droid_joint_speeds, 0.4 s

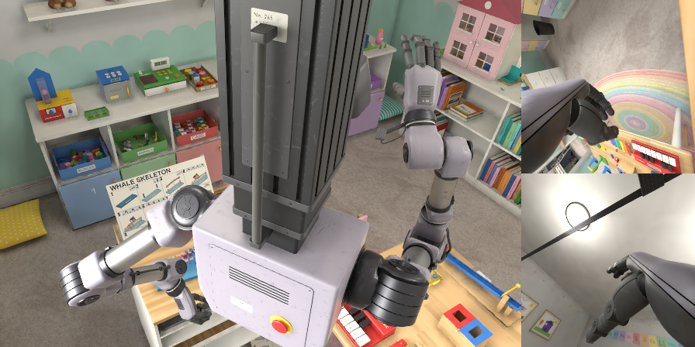R joints 57 6 132 -152 57 -170, 461 -76 964, 87 49 4, -3 -3 100, 96, tips 15 -12 123, 26 105 124, 5 106 125, -16 106 122, -40 102 103. L joints -51 40 114 73 -51 167, 142 309 123, 66 -50 -56, 74 33 58, 19, tips 15 -30 125, 22 -65 126, 5 -65 125, -11 -40 66, -27 -38 59. Torso joints 688. Base. Camera -504 -214 1388, 69 35 -64, 47 -88 2

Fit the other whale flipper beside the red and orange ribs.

[0.00, 0.00, 0.00, 0.00, 0.00, 0.00, 0.00, 0.000, 0.000, 0.000, 0.000, 0.000, 0.000, 0.000, 0.000, 0.000, 0.000, 0.000, 0.000, 0.000, 0.000, 0.000, 0.29, 0.18, -0.12, -0.33, -0.57, 0.07, 0.84, 0.000, -0.004, 0.000, 0.001, 0.000, 0.000, 0.000, 0.009, 0.000, 0.000, 0.000, 0.000, 0.000, 0.000, 0.000, 0.000, 0.000, 0.000, 0.000]
